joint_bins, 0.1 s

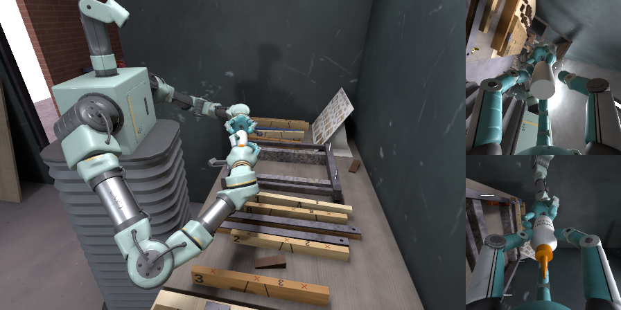R joints 35 39 -41 112 -70 53 133, 429 -9 272, 0 100 0, 50 0 87, 38, tips 0 -26 146, 23 14 146, -24 14 146. L joints 39 50 -49 110 -50 51 -33, 430 67 272, 1 -100 0, 86 1 50, 56, tips 0 36 147, 31 -18 147, -31 -18 147. Torso joints 429. Base. Camera 427 -799 663, -3 88 -48, 100 2 -3

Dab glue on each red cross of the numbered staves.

128 128 128 128 128 128 128 41 128 128 128 128 128 128 128 128 128 129 127 127 128 127 127 129 101 128 128 128 128 128 128 128 128 128 128 128 128 128
